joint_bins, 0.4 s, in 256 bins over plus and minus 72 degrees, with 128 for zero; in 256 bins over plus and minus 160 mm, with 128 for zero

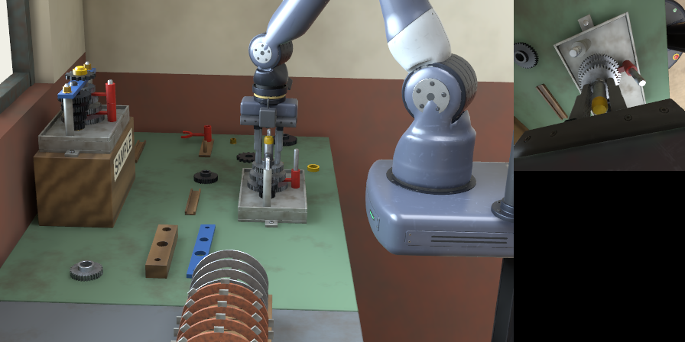R joints 26 32 113 0 35 69, 363 -146 89, 0 0 -100, -100 8 0, 27. Torso joints 575. Camera 368 1437 669, 1 -93 -36, -100 -2 2

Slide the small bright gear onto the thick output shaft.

128 128 129 128 127 129 88 128
